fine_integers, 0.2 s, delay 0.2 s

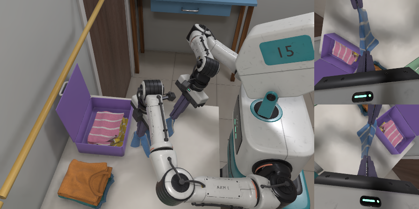R 370 -88 162, 41 14 -90, 64 -75 17, 3. L 489 15 164, 19 -7 -98, -64 75 -18, 2. Base. Camera 340 662 1054, 9 -66 -74, -99 -13 0
37041,-8811,16159,28389,11012,6855,333,48890,1505,16382,-10368,27907,-1941,175,0,0,0

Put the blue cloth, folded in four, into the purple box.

39182,-11867,16157,26196,13989,7612,529,48271,898,16287,-13026,25889,-3063,0,9,-2,0
